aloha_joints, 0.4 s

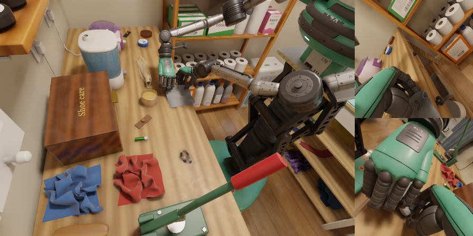R joints 27 39 -31 63 88 -73 -99, 453 -281 24, 8 3 -100, 0 100 3, 15, tips 15 32 124, 21 62 125, 4 63 125, -12 61 121, -28 63 110. L joints 43 -14 -84 50 47 -33 -28, 367 -276 23, 26 -4 -96, 0 100 -5, 14, tips 15 -32 124, 21 -61 125, 4 -62 125, -12 -61 121, -27 -62 109. Torso joints 441. Base. Camera 647 362 614, -24 -58 -78, -96 27 10
[0.751, -0.251, -1.474, 0.879, 0.814, -0.575, -0.484, 0.15, 0.015, -0.032, 0.124, 0.021, -0.061, 0.125, 0.004, -0.062, 0.125, -0.012, -0.061, 0.121, -0.027, -0.062, 0.109, 0.464, 0.679, -0.548, 1.091, 1.532, -1.272, -1.722, 0.16, 0.015, 0.032, 0.124, 0.021, 0.062, 0.125, 0.004, 0.063, 0.125, -0.012, 0.061, 0.121, -0.028, 0.063, 0.110, 0.441, 0.000, 0.000, 0.000]

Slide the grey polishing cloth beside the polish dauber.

[0.761, -0.256, -1.468, 0.893, 0.807, -0.593, -0.470, 0.32, 0.015, -0.023, 0.124, 0.021, -0.070, 0.126, 0.004, -0.070, 0.126, -0.012, -0.071, 0.121, -0.027, -0.073, 0.109, 0.475, 0.687, -0.537, 1.045, 1.544, -1.292, -1.768, 0.33, 0.015, 0.023, 0.124, 0.021, 0.071, 0.125, 0.004, 0.071, 0.125, -0.012, 0.071, 0.121, -0.028, 0.073, 0.110, 0.441, 0.000, 0.000, 0.000]
